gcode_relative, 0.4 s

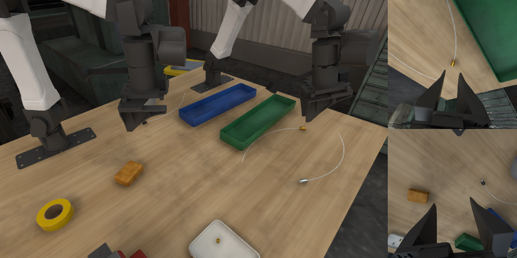R 214 -128 916, -8 2 -100, -79 60 7, 75. L 466 275 869, 22 13 -97, -70 71 -6, 30. Camera 667 -289 1216, -63 50 -60, 64 77 -3

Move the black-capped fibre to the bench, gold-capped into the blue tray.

T1 G91 G1 X18.5 Y-18.4 Z1.8 A-0.3 B-1.1 C-4.7 S75.0
T2 G91 G1 X1.1 Y0.3 Z-1.2 A0.1 B-0.3 C1.0 S30.3
